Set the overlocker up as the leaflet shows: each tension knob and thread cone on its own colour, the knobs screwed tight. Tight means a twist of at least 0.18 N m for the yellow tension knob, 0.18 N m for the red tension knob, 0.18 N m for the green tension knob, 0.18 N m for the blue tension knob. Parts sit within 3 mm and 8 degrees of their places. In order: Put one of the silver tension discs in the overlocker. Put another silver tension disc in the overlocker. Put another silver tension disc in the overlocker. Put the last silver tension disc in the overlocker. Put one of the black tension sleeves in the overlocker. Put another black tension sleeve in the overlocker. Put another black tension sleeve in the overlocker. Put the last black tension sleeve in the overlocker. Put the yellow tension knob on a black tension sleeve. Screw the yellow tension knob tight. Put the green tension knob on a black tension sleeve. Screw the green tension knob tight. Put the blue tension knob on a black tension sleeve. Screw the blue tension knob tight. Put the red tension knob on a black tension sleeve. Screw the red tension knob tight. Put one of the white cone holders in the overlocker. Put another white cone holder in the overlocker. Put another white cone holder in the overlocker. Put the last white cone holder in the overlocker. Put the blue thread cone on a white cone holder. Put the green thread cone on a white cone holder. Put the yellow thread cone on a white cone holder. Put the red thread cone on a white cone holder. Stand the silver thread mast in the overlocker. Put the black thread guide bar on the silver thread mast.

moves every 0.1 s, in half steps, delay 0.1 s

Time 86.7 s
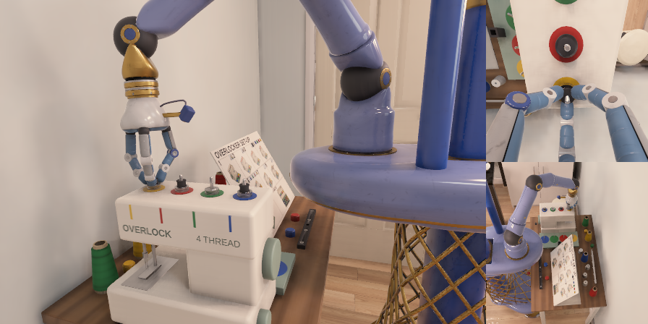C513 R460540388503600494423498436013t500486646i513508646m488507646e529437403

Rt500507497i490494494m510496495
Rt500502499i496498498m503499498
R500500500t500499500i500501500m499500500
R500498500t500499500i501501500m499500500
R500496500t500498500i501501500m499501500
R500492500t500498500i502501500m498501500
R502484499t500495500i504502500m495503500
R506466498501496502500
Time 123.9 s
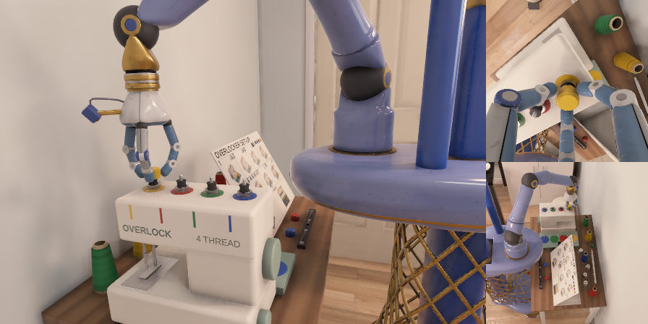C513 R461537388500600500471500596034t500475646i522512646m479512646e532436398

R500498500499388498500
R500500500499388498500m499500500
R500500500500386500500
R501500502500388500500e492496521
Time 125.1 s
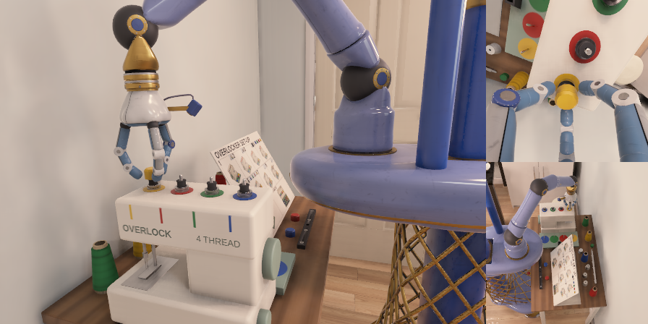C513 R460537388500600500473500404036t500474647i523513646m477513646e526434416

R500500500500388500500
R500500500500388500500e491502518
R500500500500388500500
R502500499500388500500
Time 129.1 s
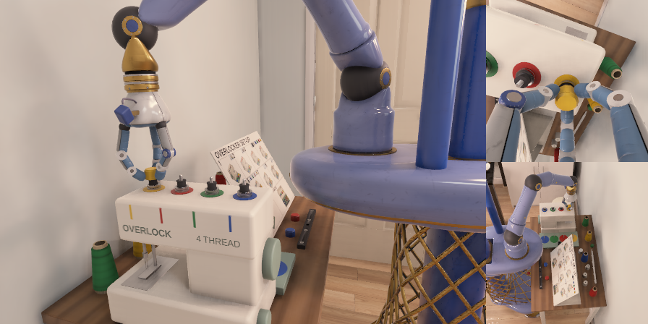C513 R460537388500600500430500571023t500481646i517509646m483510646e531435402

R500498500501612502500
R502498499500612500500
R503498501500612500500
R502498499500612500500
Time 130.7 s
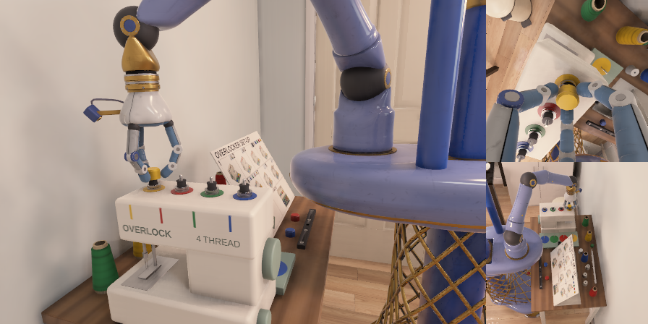C513 R460537388500600500512500599028t500478646i519511646m481511645e533438395

R500498500499382498500i502501500
R500498500499384498500t500498500
R500500500500384500500m499501500
R501498502500384500500i501501501m499501501
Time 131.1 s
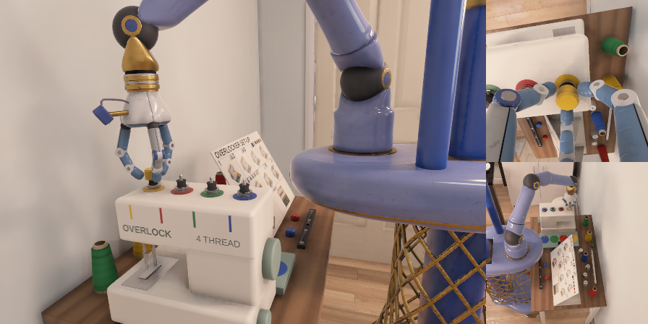C513 R461537388500600500430500572032t500475646i521512646m479512646e531435402

R501498502500384500500t500499501m498501501
R498500501499384498500
R498500501499384498500i501500500e490496522
R500498500500384500500
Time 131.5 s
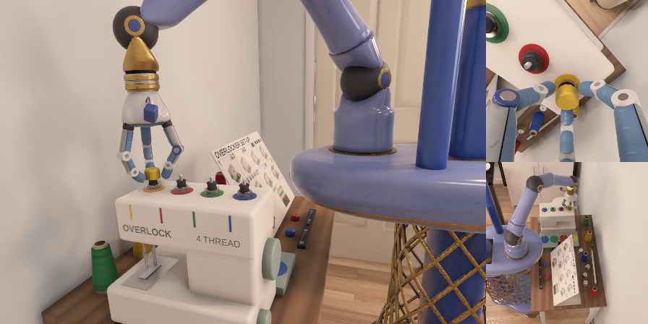C513 R460537388500600500400500492035t500474647i522513647m478513647e529434408

R502498499500382500500
R500500500500384500500
R500500500499384498500
R500500500499384498500
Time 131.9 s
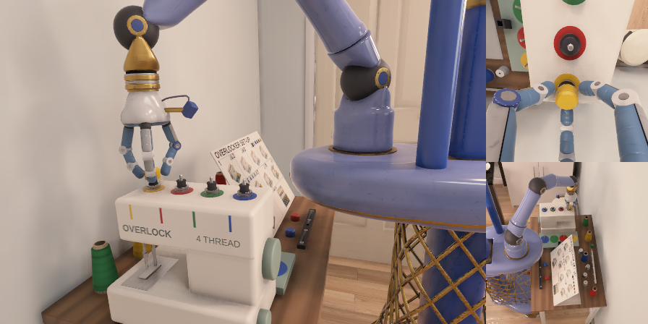C513 R461537388500600500444500417036t500474647i523513646m478513647e527434414

R501500502500384500500
R501500502500384500500
R500498500500384500500
R500498500500384500500
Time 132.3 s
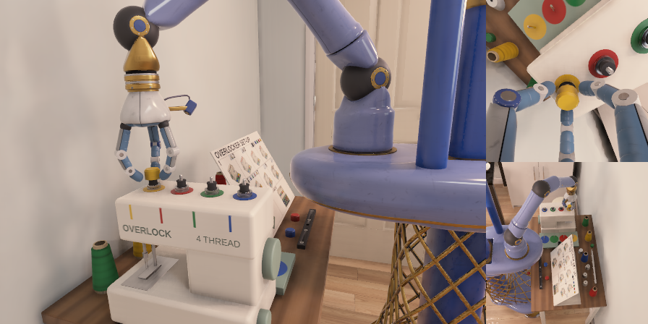C513 R461537388500600500529500404036t500474647i523513646m478513647e524434420

R500500500500384500500e492504520
R500500500500384500500
R500500500500392500500
R501500502500432500500
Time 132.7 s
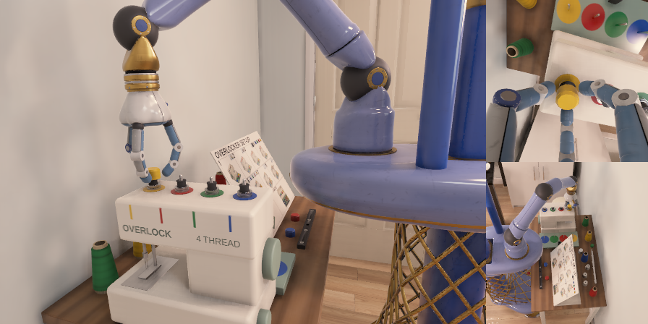C513 R460537388500600500592500460036t500474647i523513646m478513647e522435425

hold
hold
R500498500500500500500
R500498500
Rt500504500i498499500m503499500
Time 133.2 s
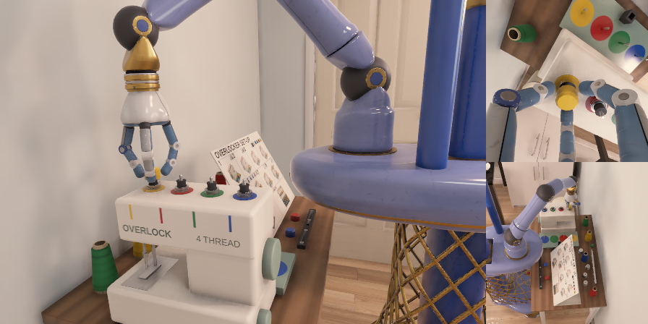C513 R460537388500600500595500469036t500474647i523513646m478513647e522435426

R500500500500504500500t500506500i496498500m505497500
R500500500500508500500t500506500i496498500
R500500500500510500500t500506500i496498500m505497500
R500500500500510500500t500501500i496498500m501500500
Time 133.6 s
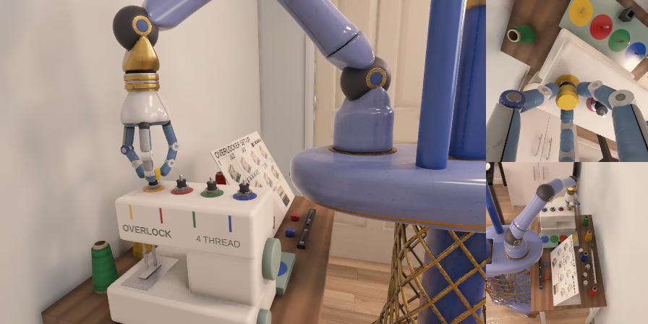C513 R460537388500600500594500465026t500480647i519511647m482511647e522435426

R502500499500512500500t500504498i497498499m504498498
R502500499500520500500t500510495i490494495m511493494
R500500500500556500500t500513494i486493493m514490492
R500500500500594500500i486494493m513491493
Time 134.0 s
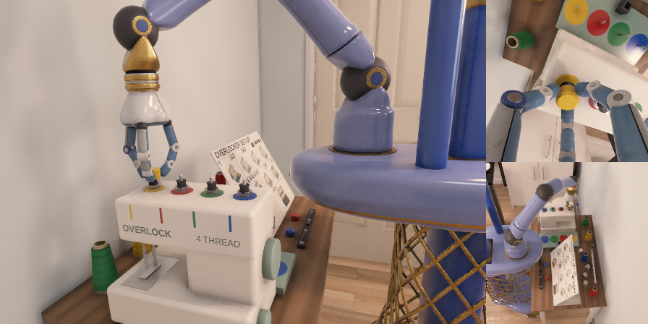C513 R460537388500600500583500444023t500481647i518509646m483511646e523435424

R502498499500612500500i485494493m514490493
R500498500500614500500t500514494i484493492m515489492
R500498500500616500500t500515493i482492491m517488490
R500498500500616500500t500516492i481492490m518487489
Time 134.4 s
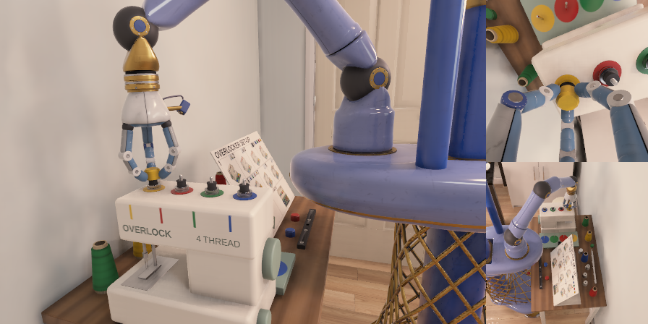C513 R461537388500600500512500401023t500482646i518509646m483511646e525434419

R499498498500614500500
R499498498501616502500t500515493e514498466
R500498500501616502500
R500498500500614500500
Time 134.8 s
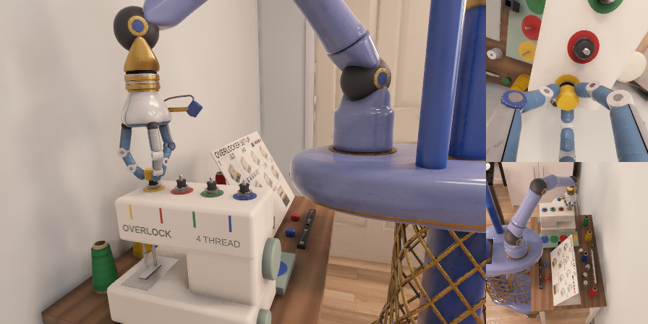C513 R461537388500600500431500428023t500482646i517509646m483510646e527434412

R498498501500614500500
R498498501500614500500
R498498501501614502500
R498498501501614502500
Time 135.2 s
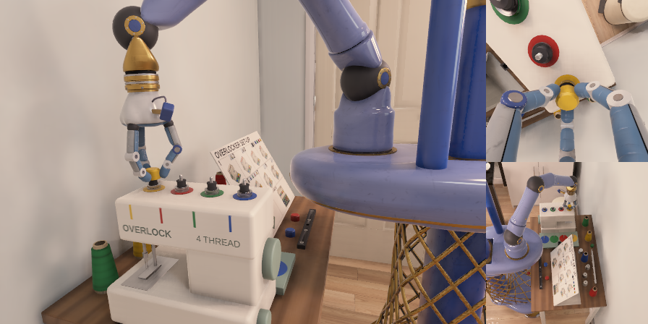C513 R461537388500600500400500506023t500482647i518509646m483510646e529434407

R500498500500616500500
R501498502500610500500
R499498503501584502500e510504473
R501496502501558502500i480494490m517486490
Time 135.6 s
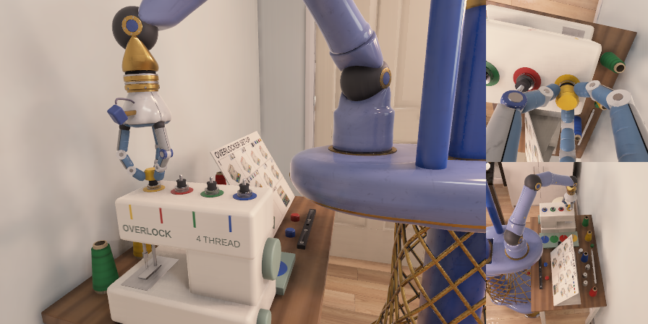C513 R461537388500600500433500574023t500482647i518508646m484511646e531435401

R501496502500546500500t500514493i481496491m514486491
R499498503500544500500t500515493i479495490m516485490
R500498500500544500500i479496490
R500496500500540500500m515484490
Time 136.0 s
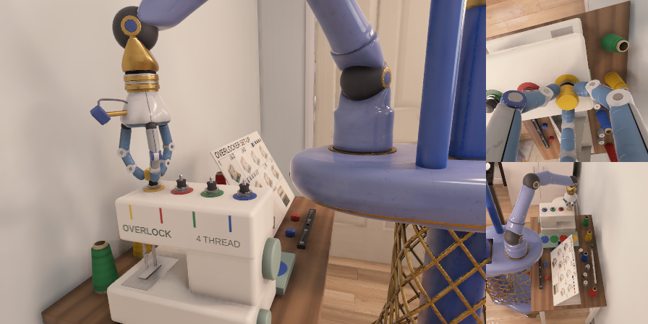C513 R461537388500600500462500592023t500482646i519508646m484511646e532436399

R501498502500530500500i478496490
R501498502501522502500
R501498502501516502500
R501496502500514500500i478497489m515482489
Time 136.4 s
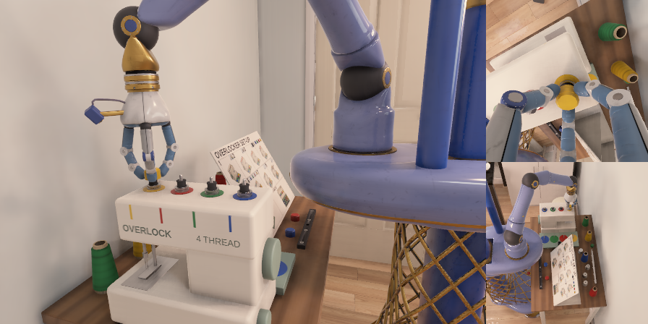C513 R461537388500600500478500598023t500482647i519508646m484512646e532436398

R501496502500516500500
R500498500500516500500i477498489m514482489
R500498500500516500500
R501496502500516500500
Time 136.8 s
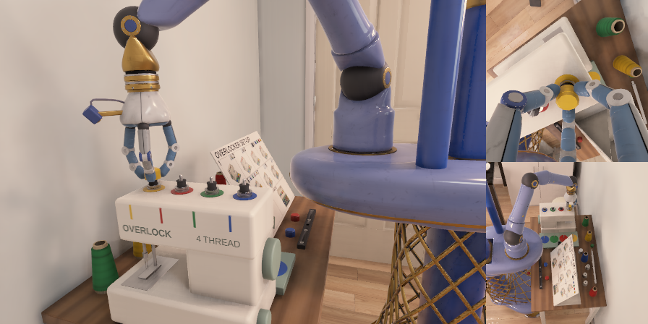C513 R461537388500600500489500599023t500482647i519508646m484512646e532437397

R501496502500516500500i476499489m513481489
R501498502500516500500
R501498502500516500500
R500498500500496500500i476500489m513480489
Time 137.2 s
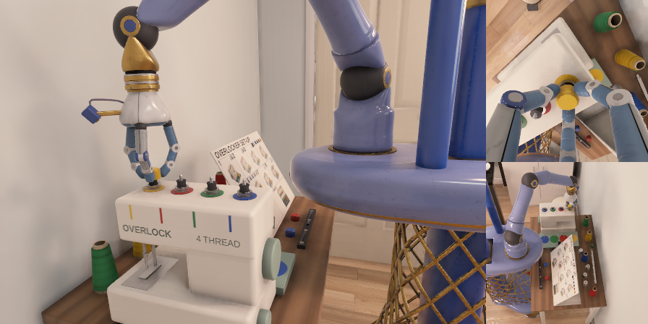C513 R461537388500600500500500600023t500482647i519508646m484512646e533437396

hold
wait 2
Rm513479489
Rt500509496i485500494m510490494
Rt500502499i497500499m502498499
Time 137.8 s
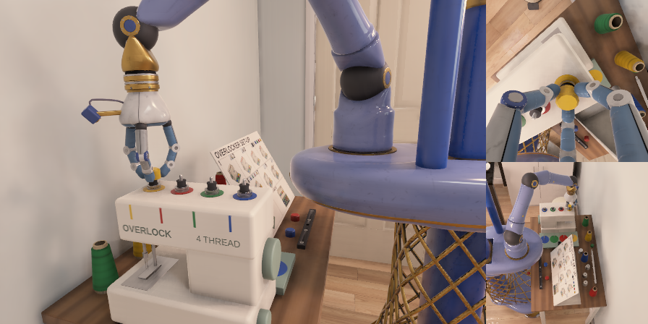C513 R460537388500600500494500600023t500482647i518509646m484511646e532437397

R503496501t500499500i501500500m499500500
Rt500498500i501501500m498500500
R501494502t500498500i501502500m498500500
R500488500t500498500m498501500
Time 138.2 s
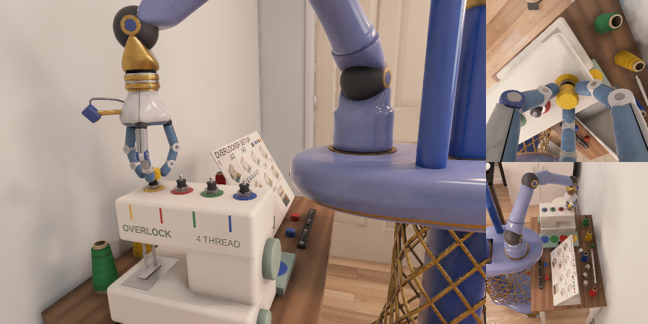C513 R461537388500600500495500600028t500479647i521510647m482513647e533436397

R501480502500496500500t500495500i503503500m496502500
R497466505500484500500m496501500
R495454510500468500500i502502500m497500500
R495452516499454498500
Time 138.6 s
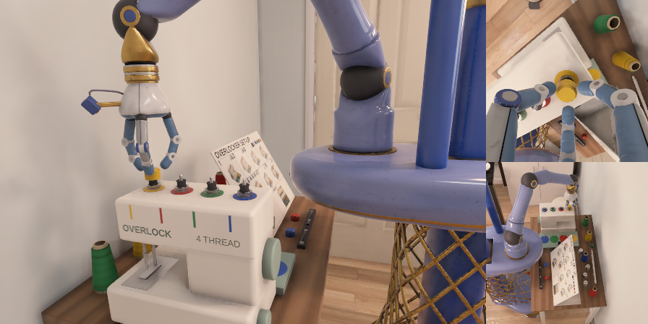C513 R460531389500600500486500599036t500474647i523512647m479514647e534434400

R494458519499446498500
R489462525500444500500
R489464529501442497500
R489466531501442497500
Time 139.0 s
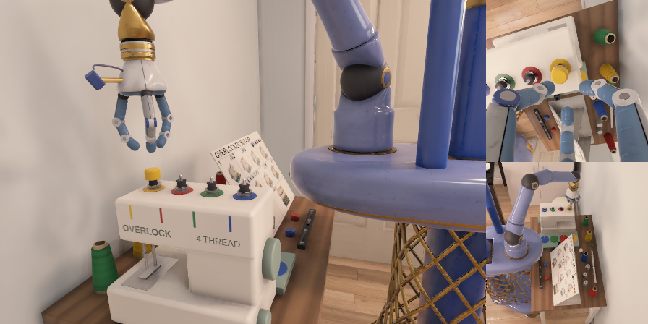C513 R459523393500600500453500588037t500474647i523513647m478514647e534432404

R487468532499444498500
R488470533499444498500
R487472536500444500500
R485474537500442500500
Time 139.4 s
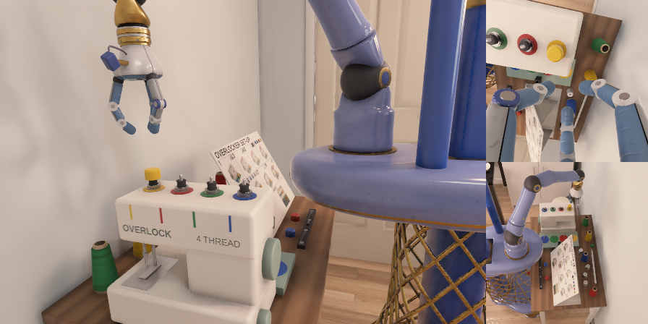C513 R456515401502600500417501555037t500474647i523513647m478514647e533430412

R485476537502442499500
R485478539502444499500
R485476539502444499500
R485478539501442497500
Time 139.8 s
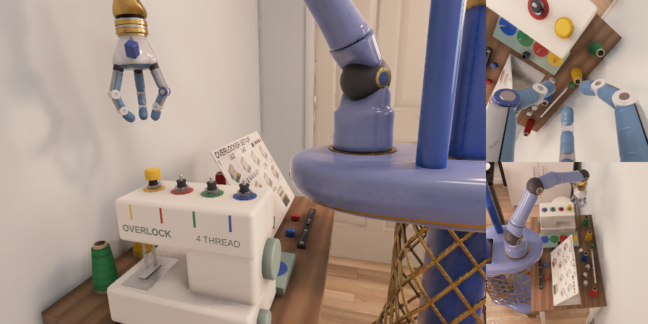C513 R452509409501600502401501515037t500474647i523513647m478514647e531429417

R485480539499442498500
R484482541500444500500
R484482541502444499500
R484482541502442499500e492504515
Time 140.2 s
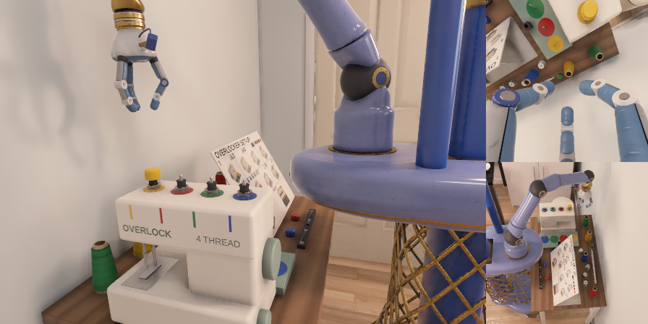C513 R449505418501600503404501471037t500474647i523513647m478513647e529430422

R484484541500442500500
R487486542500444500500
R485486543503444501500
R483490544503442501500
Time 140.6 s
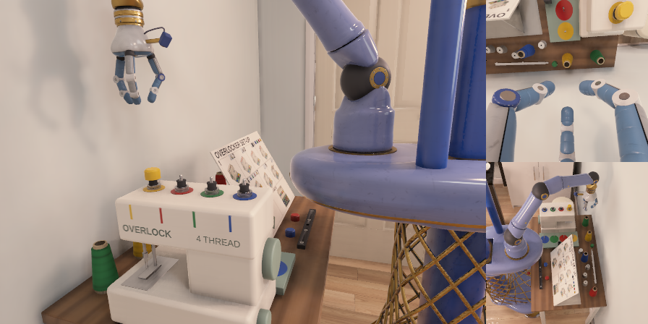C513 R446502427500600503425502433037t500474647i523513647m478513647e527431427

R482494542500442500500
R483500544500444500500
R485506543501444502500
R486510540501442502500
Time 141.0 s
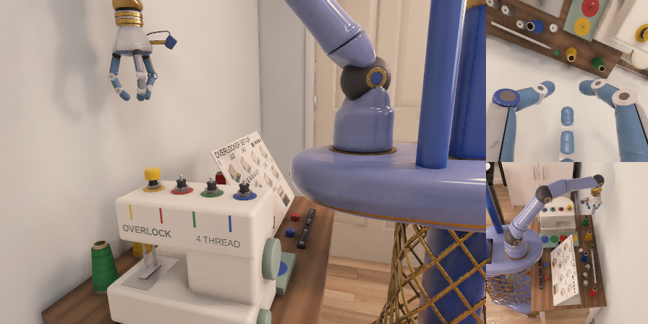C513 R442501437498600503461502408037t500474647i523513647m478513647e524432433

R485516539501442502500
R485524537501444502500
R488540533503450501500
R489566531503466501500
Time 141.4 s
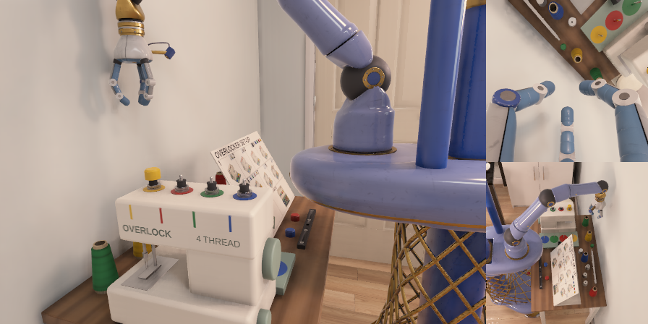C513 R438506445496600502503502400037t500474647i523513647m478513647e522435438

R490588527500482500500
R494600515500492500500
R497606505
R500606500e476528497
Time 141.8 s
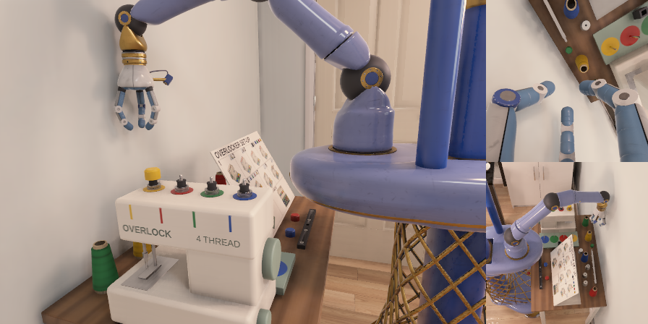C513 R437526450496600502516503401037t500474647i523513647m478513647e516441441

R500606500e473530496
R500606500e472536499
R500606500e469542502
R502606499e469546502
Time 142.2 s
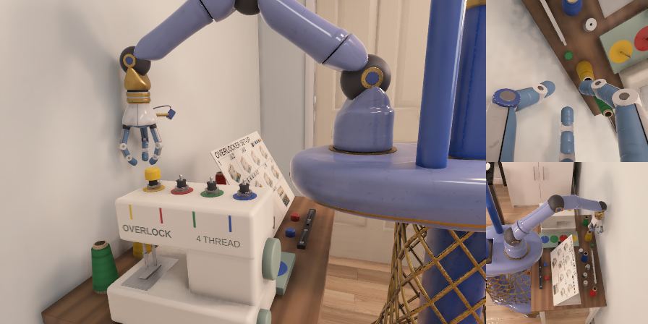C513 R436549450496600502516503401037t500474647i523513647m478513647e510449441

R500606500e469550502
R500608500e467558502
R500604500e470560504
R500602500e472564503
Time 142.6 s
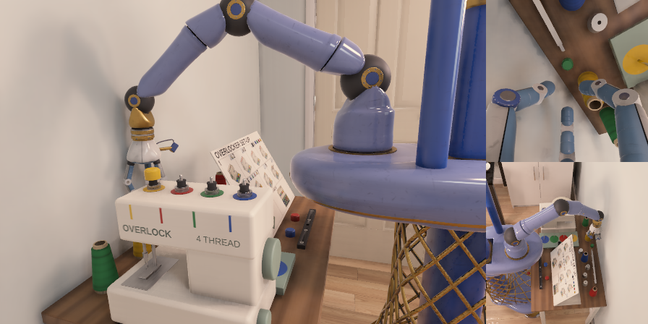C513 R436570449496600502516503401037t500474647i523513647m478513647e504458442

R500594500e475562502
R500576500e482552502
R500552500e490536501
R500524500e496516501
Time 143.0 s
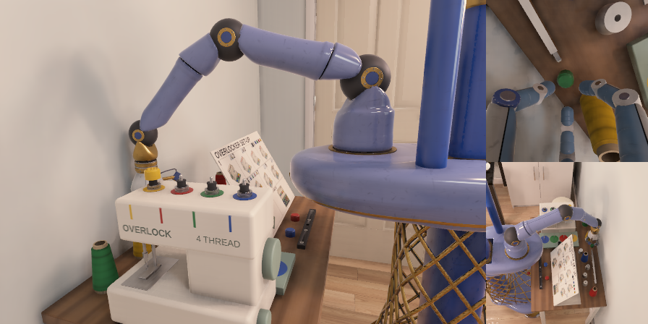C513 R437592449496600502516503401037t500474647i523513647m478513647e498474442

Re499502498
hold
hold
R501500502
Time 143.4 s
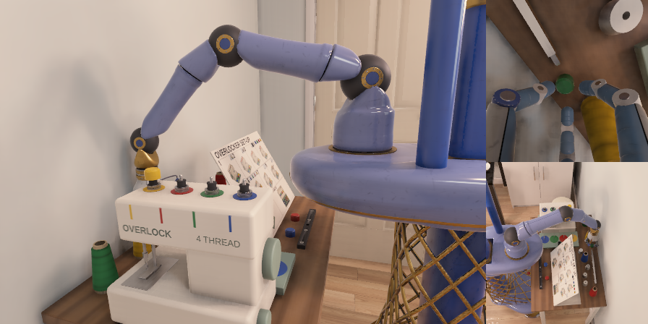C513 R436593449495600502516503401037t500474647i523513647m478513647e498474442

hold
hold
hold
R497510503
R495522504498498501500
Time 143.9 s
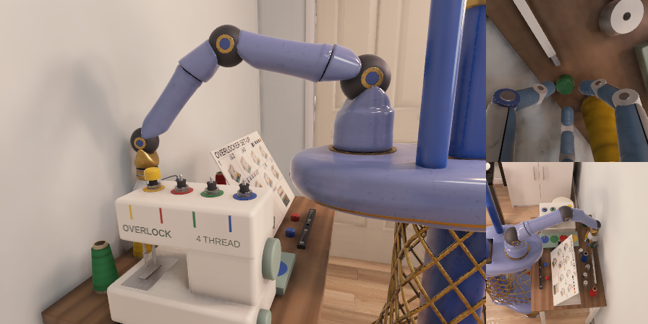C513 R437594450495600502516503401037t500474647i523513647m478513647e498474442

R495528504
R499528503
R500526500
R500520500
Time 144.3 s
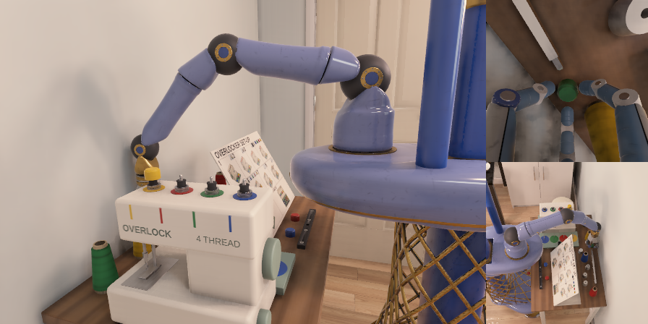C513 R436600450495600501517502401037t500474647i523513647m478513647e497480444

R500510500
hold
hold
Rt500506500i496498501m504497500
hold
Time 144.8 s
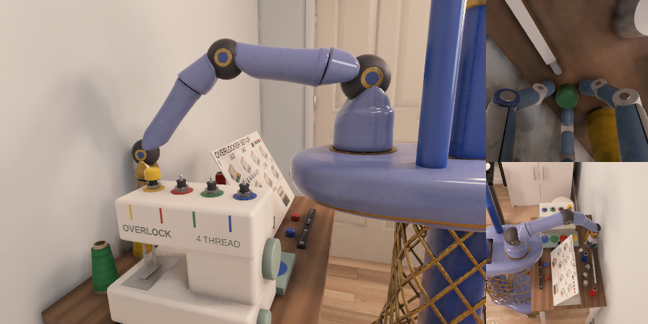C513 R436602450495600501517502401036t500474647i523513646m478513647e496481444

Rt500506500i496498500m504497500
Rt500506500i495497500m505497500
Rt500504500i495497500m505497500
Rt500504498i496498498m504498498
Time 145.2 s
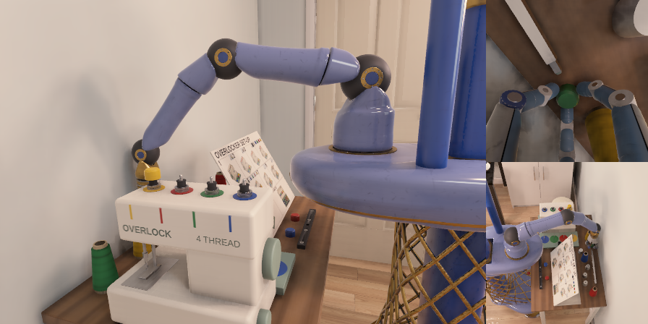C513 R436601450495600501517502401026t500481648i519511647m482511648e496481444

Rt500508495i490494494m510494494
Rt500513493i484491491m516491490
Rt500514494i483491492m517490491
Rt500513494i484491492m516490491
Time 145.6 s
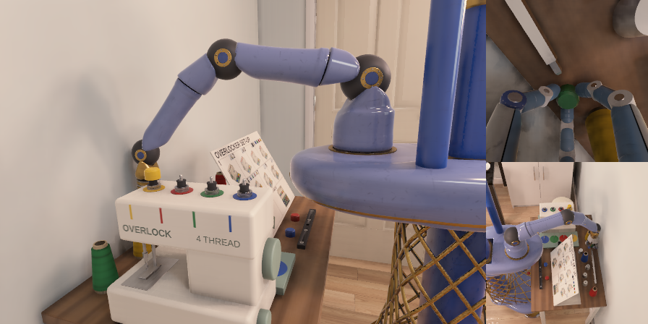C513 R436602450495600501517502401023t500482646i518510646m483510646e496482444

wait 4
R499500498
hold
hold
hold
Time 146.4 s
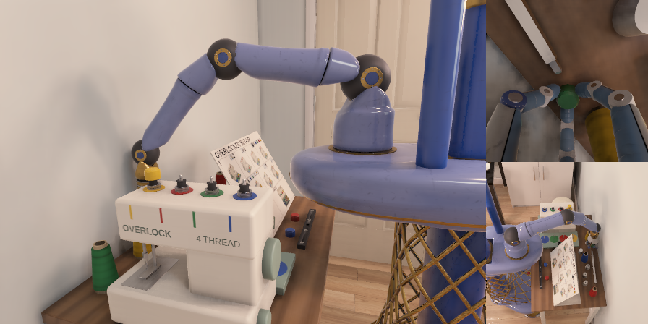C513 R436602450495600501517502401023t500482646i518510646m483510646e496482443

R500492500
R500482500
R502464499
R503444497
R504420494500496500500
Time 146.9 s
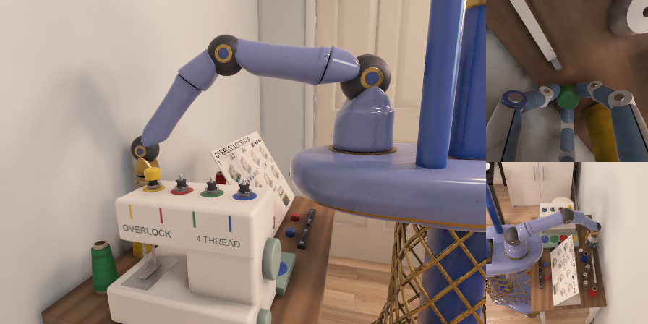C513 R436596450495600501517502401023t500482646i518510646m483510646e498475443

R507406489500488500500
R511398484499474498500
R515400480499462498500e534426495
R518400473499456498500e540426493
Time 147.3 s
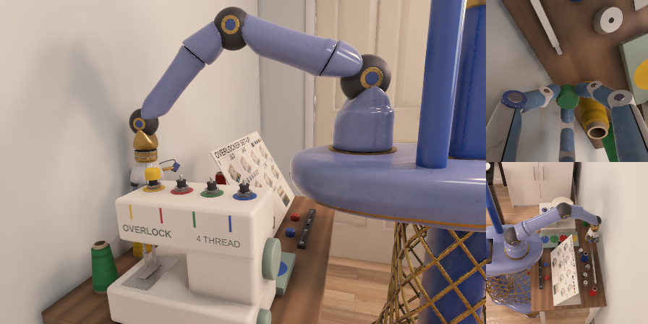C513 R438576447494600501530502405023t500482646i518510646m483510646e504458443

R522404465499454498500
R529408459501452497500
R532414451501452497500
R536418444499454498500
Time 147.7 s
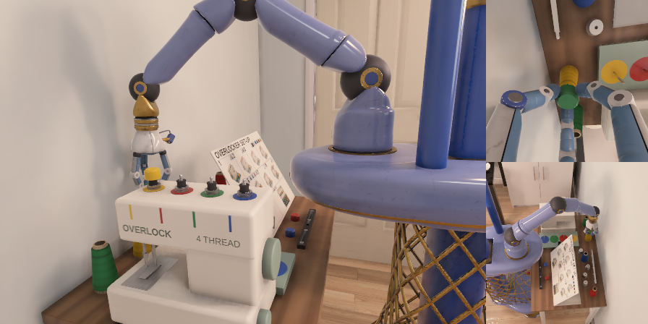C513 R443555439494600499561503421023t500482646i518510646m483510646e514443441

R539422441499454498500
R538424443499454498500
R536428444499456498500
R531442454499466498500
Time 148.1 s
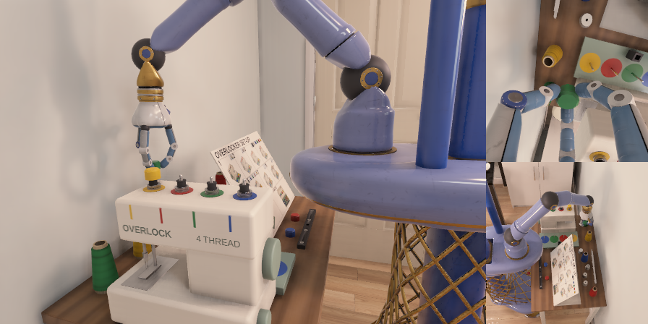C513 R451538426495600498584503446023t500482646i518510646m483510646e525432439

R522456465499478498500
R512476479499488498500
hold
hold
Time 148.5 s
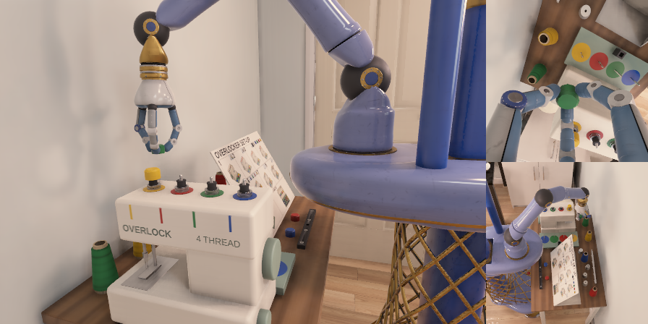C513 R455530420495600497591503459023t500482646i518510646m483510646e528429438

hold
hold
B494501500
B483504500
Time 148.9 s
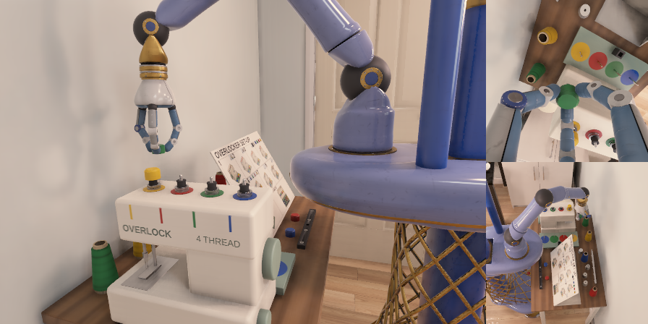C513 R455530420496600497591502459023t500482646i518510646m483510646e529429438

R504496499 B471507500
R503496497500500500500 B462508500
B454510500
B448512500
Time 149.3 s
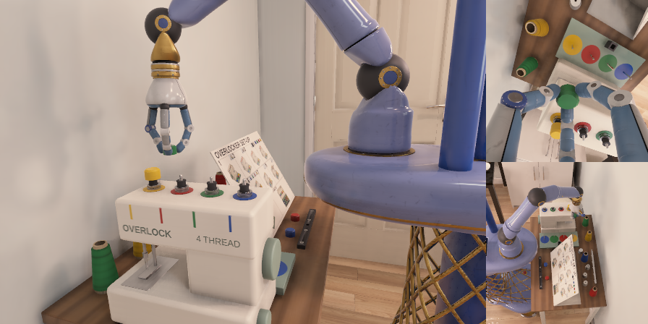C513 R467530412496600496591502459023t500482646i518510646m483510646e543429429

B444512500
B441513500
B444512500
B448511500
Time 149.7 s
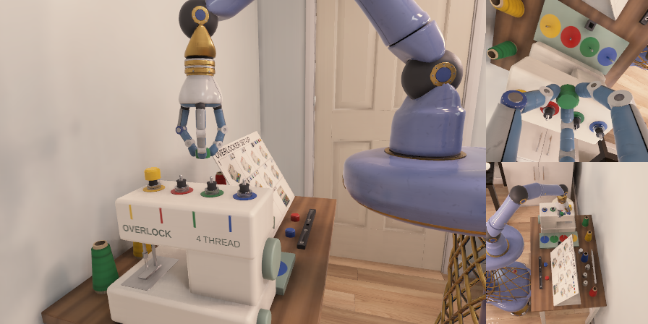C513 R489530398496600496591502459023t500482646i518510646m483510646e564429415

Rm515489491 B454510500
B463509500
B474506500
B486503500
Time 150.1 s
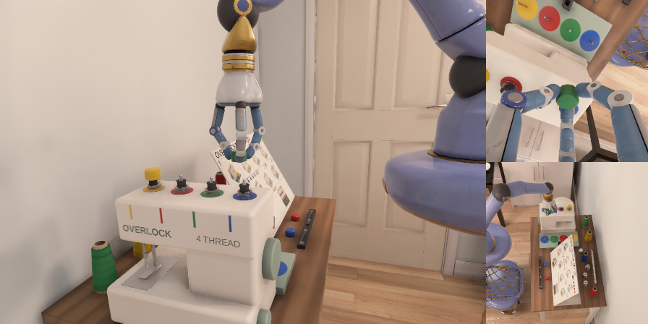C513 R504530388496600497591502459023t500482646i518510646m483510646e578429406

hold
hold
hold
hold
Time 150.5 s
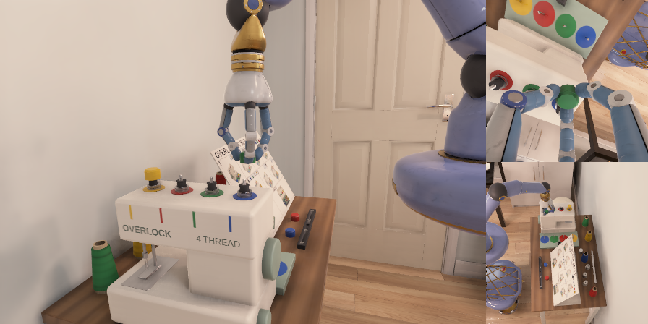C513 R506530387496600497591502459023t500482646i518510646m483510646e579429405

hold
hold
R479498488500496500500
R458496476500488500500
